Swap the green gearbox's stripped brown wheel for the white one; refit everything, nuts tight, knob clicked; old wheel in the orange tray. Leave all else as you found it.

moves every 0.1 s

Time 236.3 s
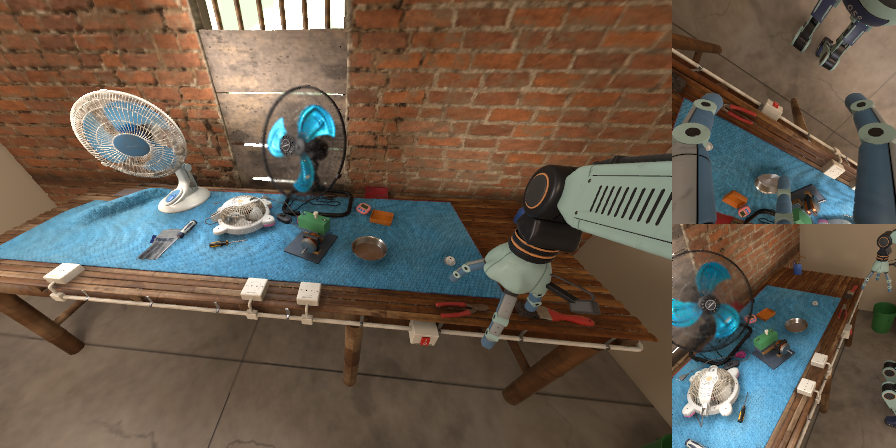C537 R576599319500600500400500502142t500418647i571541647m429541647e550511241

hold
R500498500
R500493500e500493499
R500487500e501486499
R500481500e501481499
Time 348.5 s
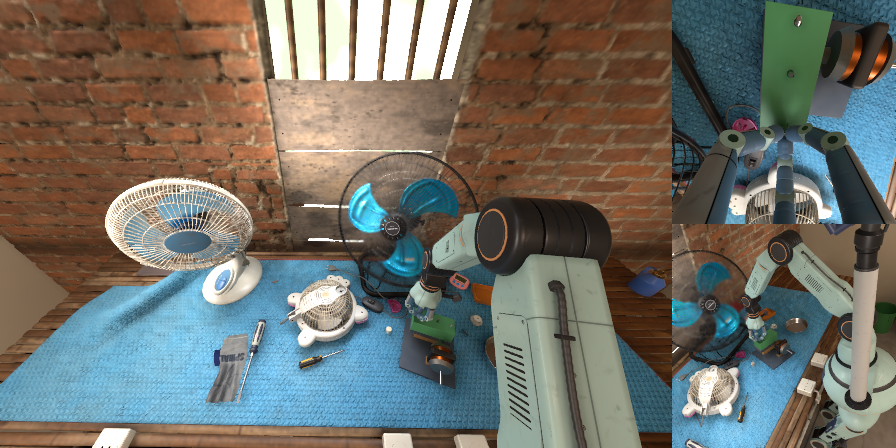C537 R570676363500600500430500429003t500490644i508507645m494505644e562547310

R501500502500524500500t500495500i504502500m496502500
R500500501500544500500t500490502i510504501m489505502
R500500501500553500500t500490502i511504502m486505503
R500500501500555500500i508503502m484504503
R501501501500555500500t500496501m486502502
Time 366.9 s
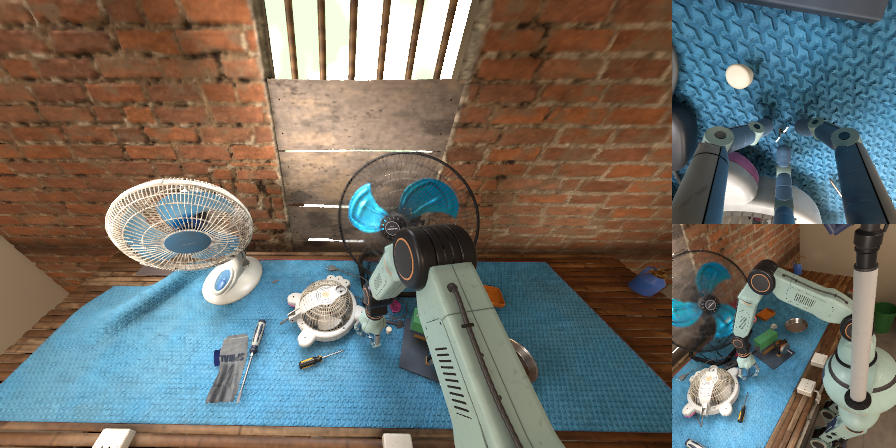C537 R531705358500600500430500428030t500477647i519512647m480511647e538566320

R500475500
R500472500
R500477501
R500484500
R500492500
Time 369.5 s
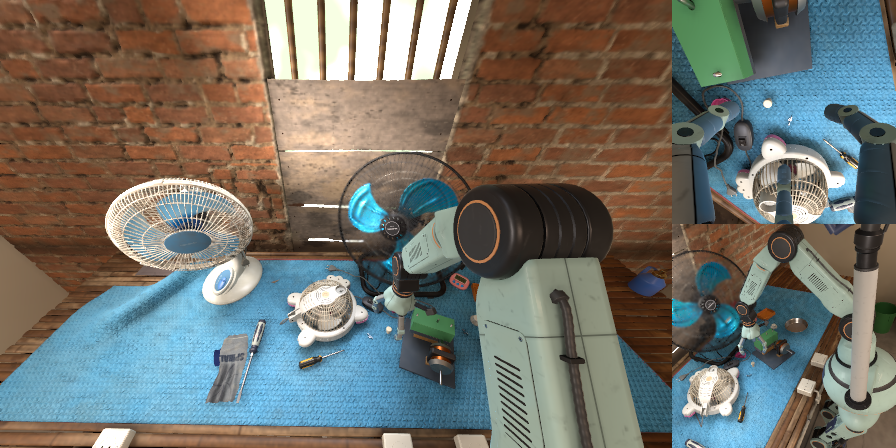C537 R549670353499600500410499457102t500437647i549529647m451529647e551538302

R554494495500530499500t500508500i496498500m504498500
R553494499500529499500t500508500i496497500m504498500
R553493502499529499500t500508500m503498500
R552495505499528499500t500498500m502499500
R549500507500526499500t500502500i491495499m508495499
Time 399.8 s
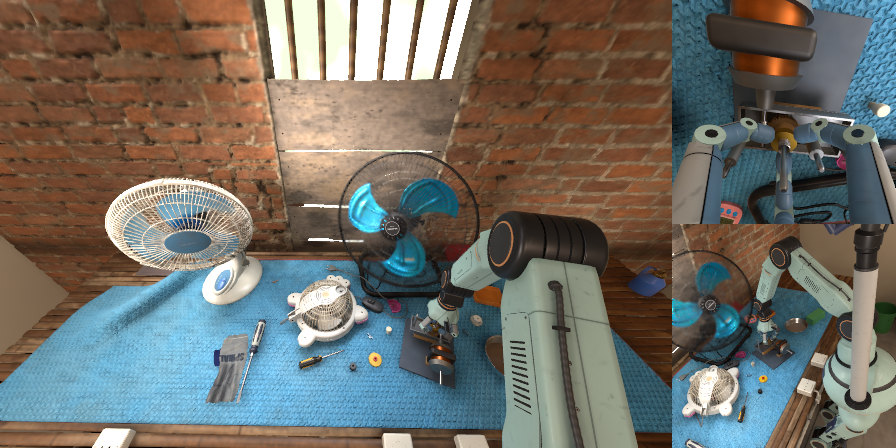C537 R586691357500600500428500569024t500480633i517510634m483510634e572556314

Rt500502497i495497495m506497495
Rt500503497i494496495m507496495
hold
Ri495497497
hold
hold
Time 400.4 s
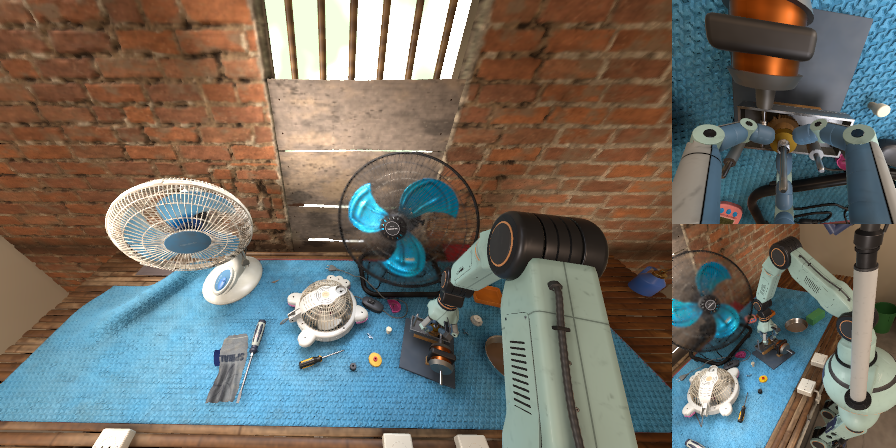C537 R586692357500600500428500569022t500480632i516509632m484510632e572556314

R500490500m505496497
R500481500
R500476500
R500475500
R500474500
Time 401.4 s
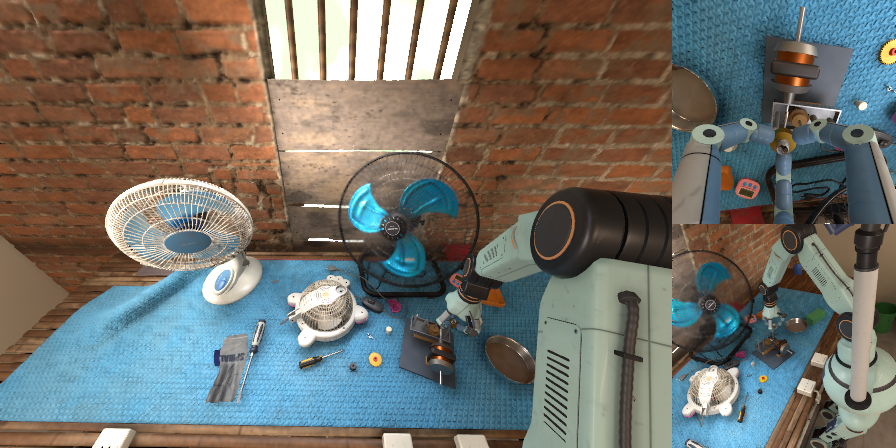C537 R592671349500600500428500569022t500480632i516509632m484509632e572540301

R531514460
R531515459i494496496m507496496
R529518460t500505497i493496495
R528523462m508495495
R525531466i493496496
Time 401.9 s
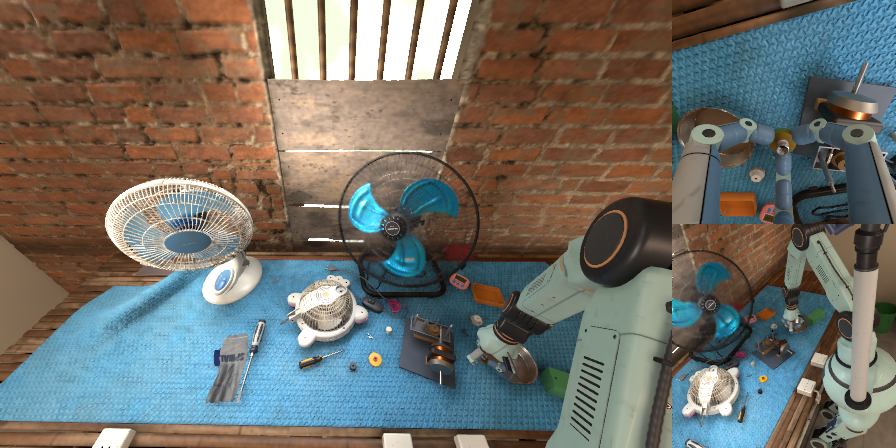C537 R610682326499600501428499569022t500480631i516509632m484508632e585541297

R520539473
R513546483
R507549490
R502543495
R500535498
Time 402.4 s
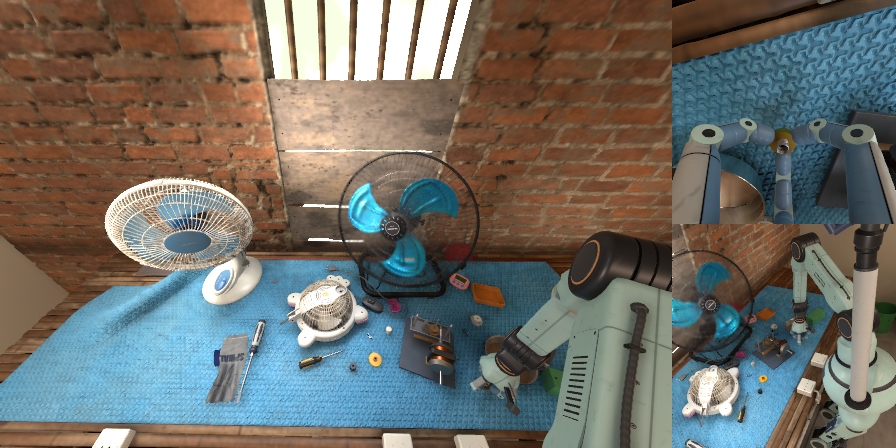C537 R615707318499600500428499569022t500480631i516509632m484508632e598559304

R500522500
R500512500
R500506500
hold
hold
Rt500503499i496498498m504498498
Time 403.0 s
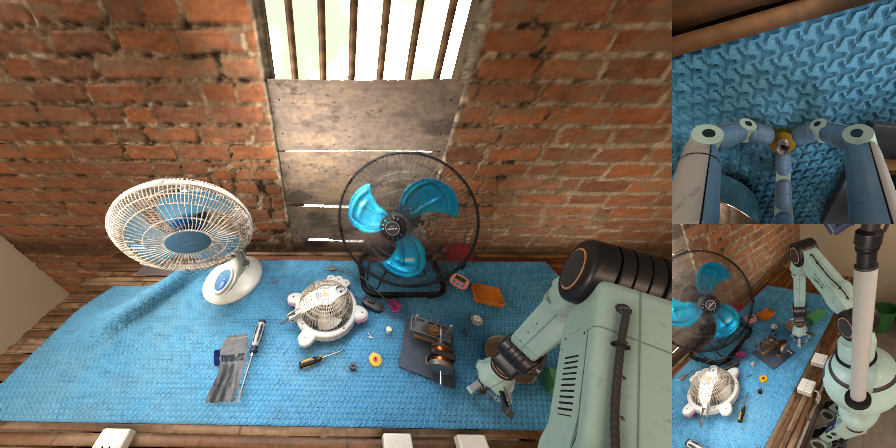C537 R615711319500600500428499569022t500480631i516509632m484508632e600565306

Rt500500499i499500500m501500500
Rt500498500i502501500m498501500
Rt500496500i504502500m496502500
Rt500496500
hold
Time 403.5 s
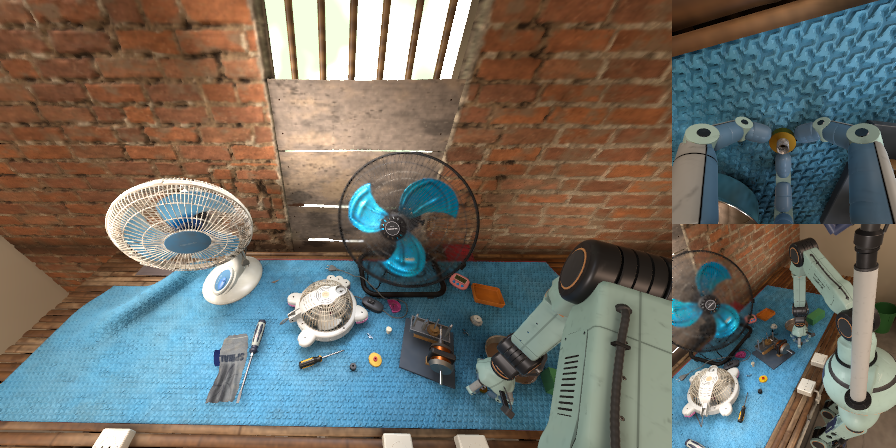C537 R615711319500600500428499569030t500475632i520511632m480510632e600565306

Rt500499500
hold
R500499500
hold
Ri501501500m498501500
Rm498502500
Rt500500501i501502501
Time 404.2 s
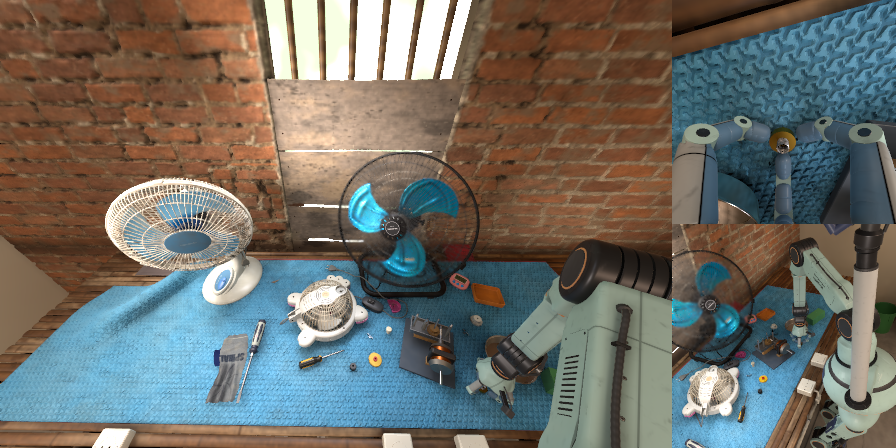C537 R615711319500600500428499569033t500475632i521512632m478512632e600565306

Rm499501501
hold
R500497500i501500500
R500493500
R500489500
R500486500
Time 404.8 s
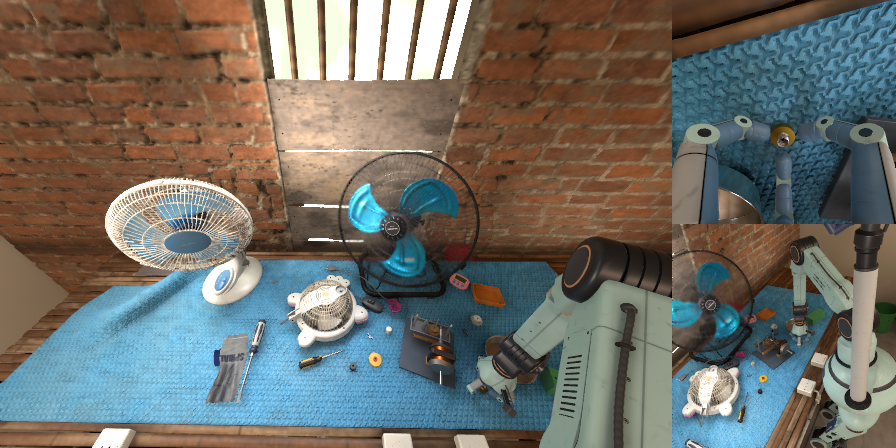C537 R615708319500600500428499569035t500475633i522512633m478513633e599562305

R499479500
R499467500
R498457503
R495453507
R489455515
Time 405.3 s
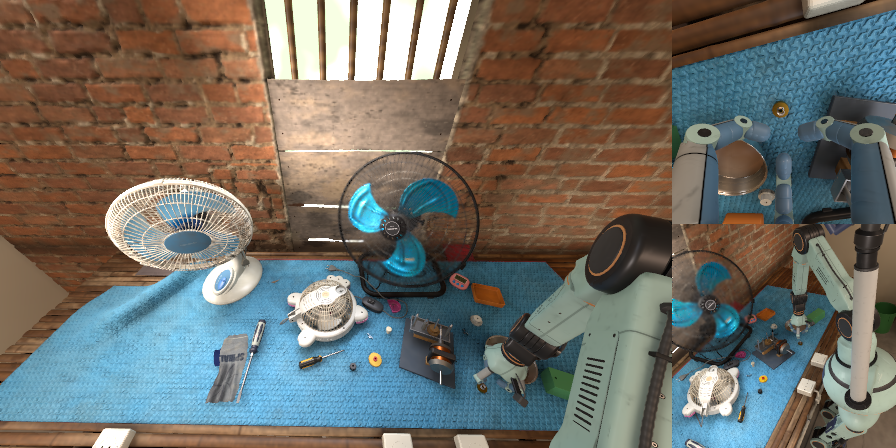C537 R614689320500600501428499569035t500475633i522512633m478513633e592546298

R482462525
R476471533
R472481538
R469488542
R469493542500500500500
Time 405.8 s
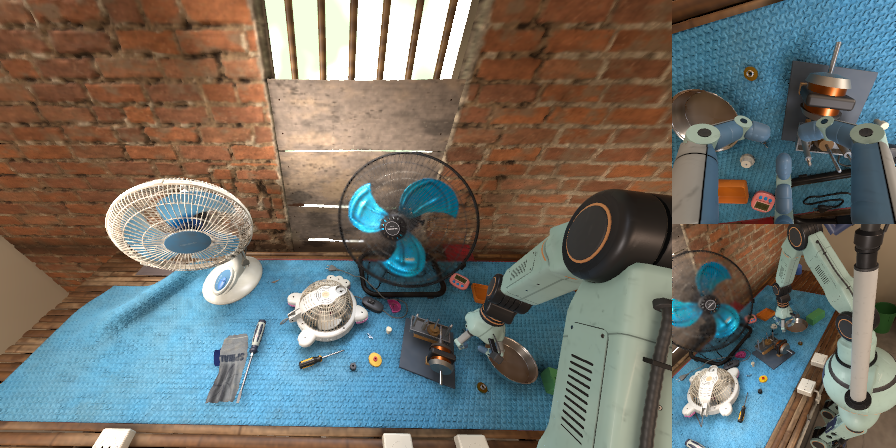C537 R600674338500600500428500569035t500475633i522512633m478513633e578539298

R470494541
R471494539
R475498533
R485507520
R493510509
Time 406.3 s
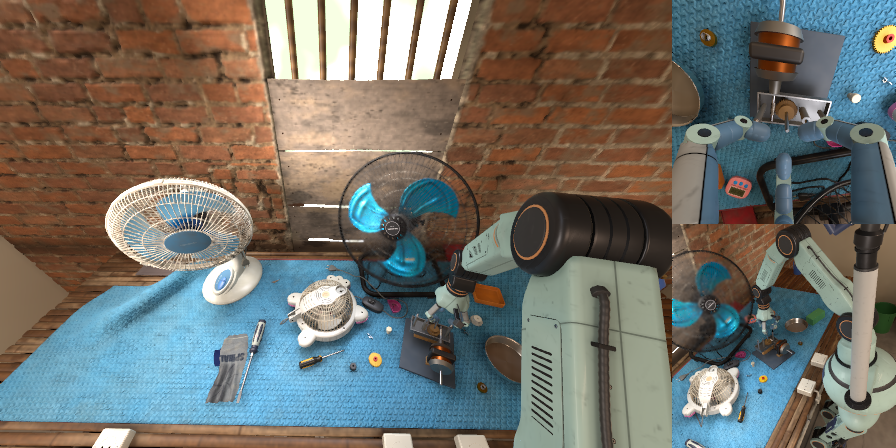C537 R587673356500600500428501569035t500475633i522512633m478513633e570544305

hold
R500501500
hold
hold
R500509500
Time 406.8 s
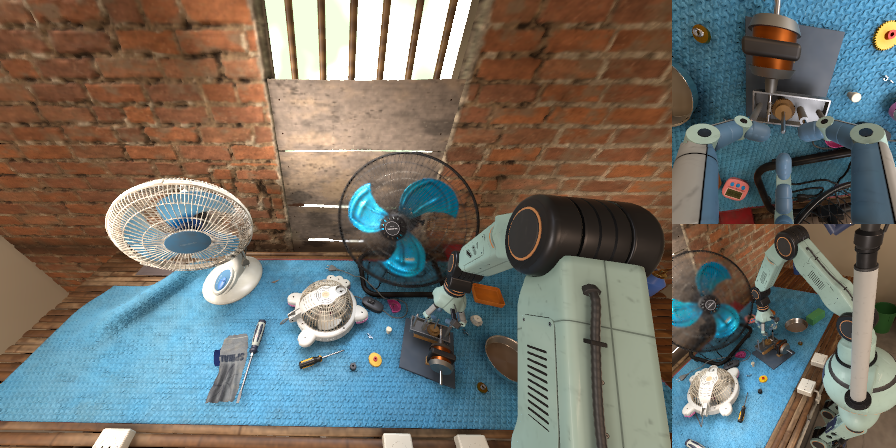C537 R586675357500600500428500569035t500475633i522512633m478513633e570545306

R500519500
R501523500
R500523499
R500524499
R500524500
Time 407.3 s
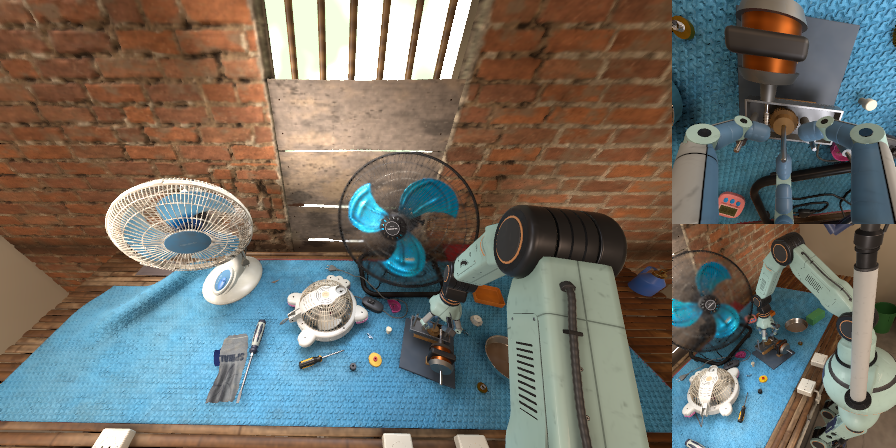C537 R586685357500600500428500569035t500475633i522512633m478513633e571553312

R500521500
R500517500
R500510500
hold
hold
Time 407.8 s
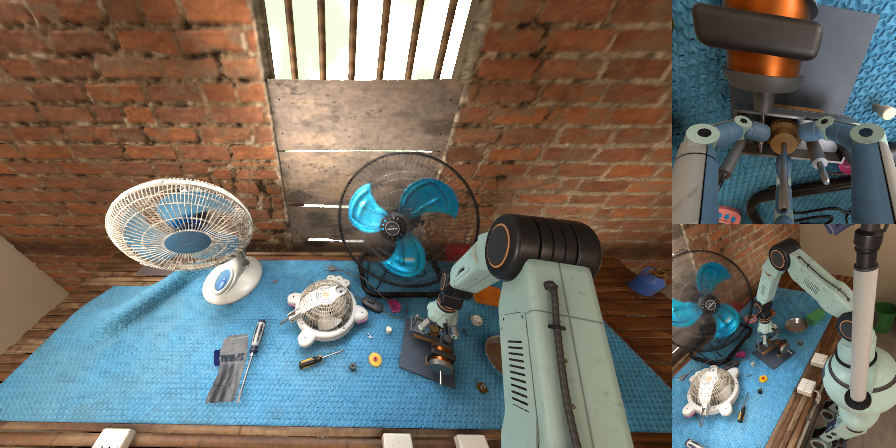C537 R586694357500600500428500569034t500475633i522512633m478512633e572558315

Rt500505500i495498500m505498500
hold
Ri495498500m505498500
Rt500503500i495497500m505497500
Rt500503500
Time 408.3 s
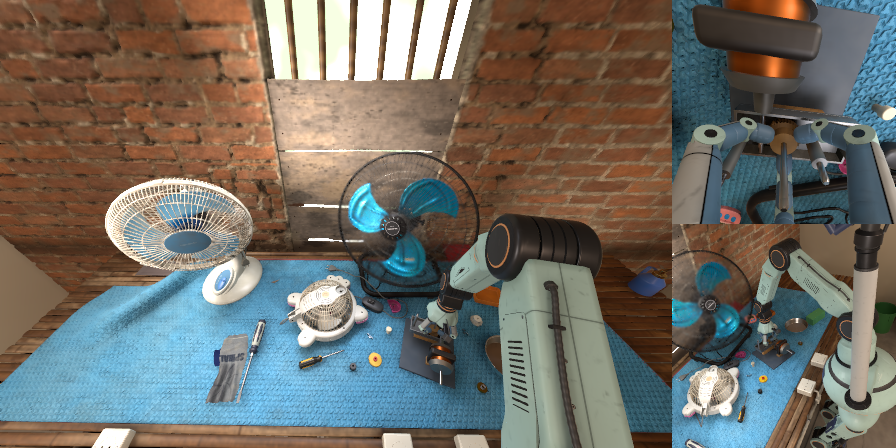C537 R586694357500600500428500569023t500480633i517510634m483510634e572558315

Rt500500499i498499498m502499498
Rt500502497i494496495m506496495
Rt500505495i490494492m510494492
Rt500507496i490494493
Rt500506497
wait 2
R500491500
R501481500
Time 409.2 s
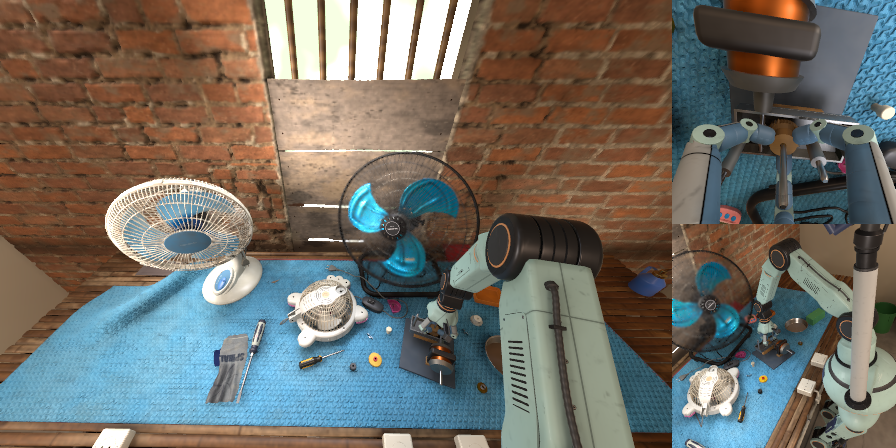C537 R586693357500600500428500569022t500481631i516509632m484509632e572557314

R501477500
R500476500
R500475500
R500476500
R500475500
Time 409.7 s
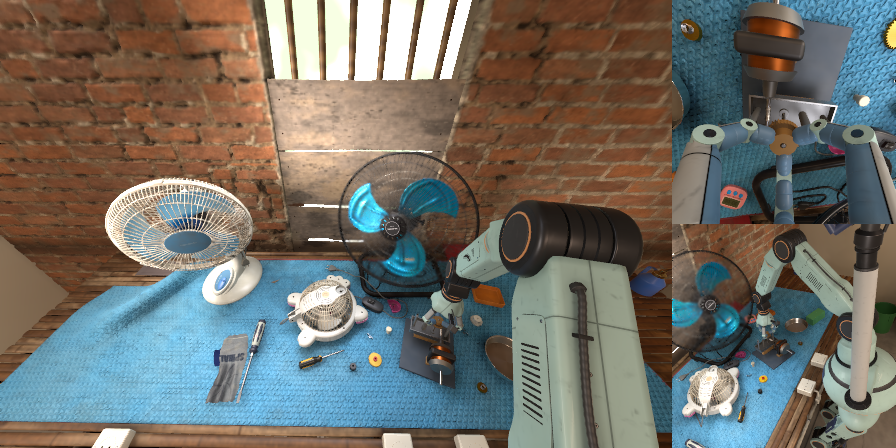C537 R586679357500600500428500569022t500481631i516509632m484509632e570548308

R502476501
R511480504501500499500
R521487508503500498500
R534495514505500496500
R543502518507499495500
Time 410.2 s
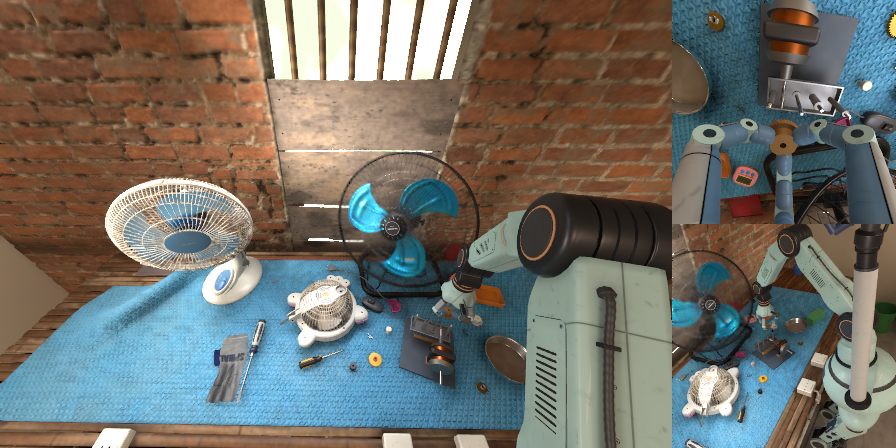C537 R595671361503600505428499569022t500481631i516509632m484509632e573544305

R547506520507499495500
R547507521508499494500
R547507522508499494500
R546506523508499494500
R546506524508499494500
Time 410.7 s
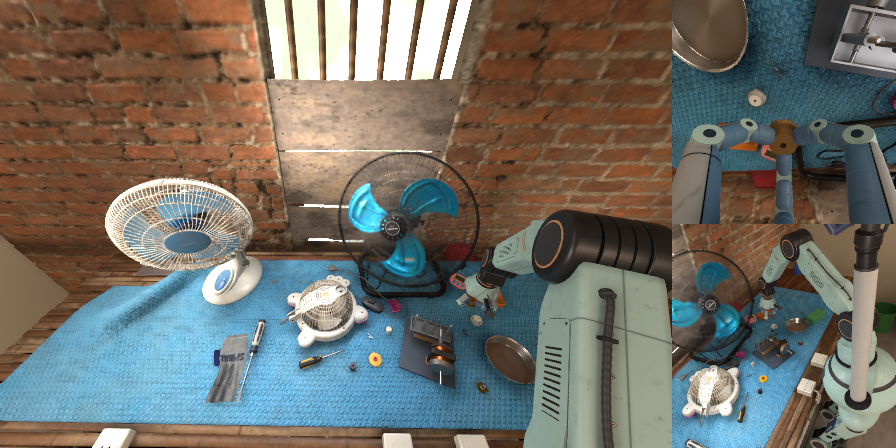C537 R619673372512598517427497568022t500481631i516509632m484509632e584553307

R545506525508499494500
R544507526508500494500
R545507528509500493500
R543506529509499493500
R542507529508499494500
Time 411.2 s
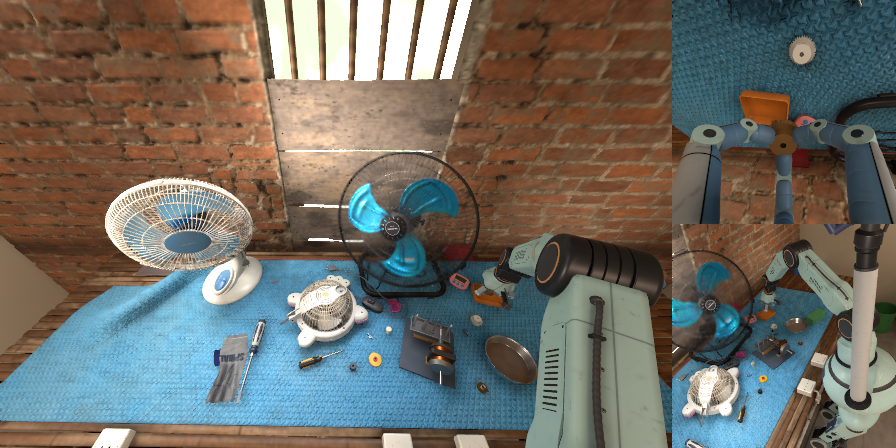C537 R644677387522592531425495566022t500481631i516509632m484509632e594567311

R541508530508499494500
R539510531508499494500
R533521526507499494500
R523531519506500496500
R512530511
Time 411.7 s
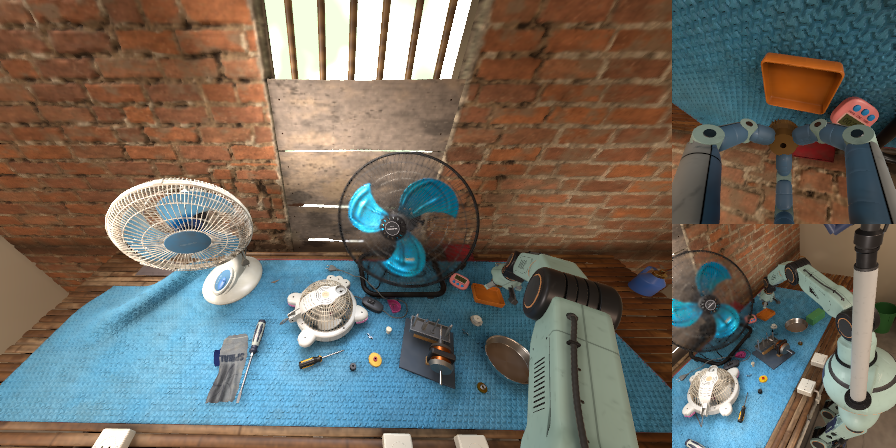C537 R664684402530586542423495564022t500481631i516509632m484509632e602591314

R504524505502500499500
R500513501
R499505500
hold
hold
